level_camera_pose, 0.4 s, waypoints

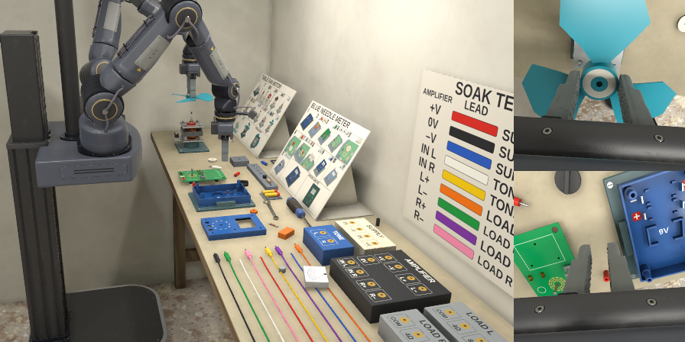R -86 531 1626, 0 100 0, 8 0 -100, 16. L -246 416 2068, -1 100 0, 33 0 -94, 39. Base. Camera 646, 1 34 94, 100 -3 0
R478633657500600500508500400016 L438604767499600500533500406039 B500500500

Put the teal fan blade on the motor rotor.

L439609767499600500533500406029
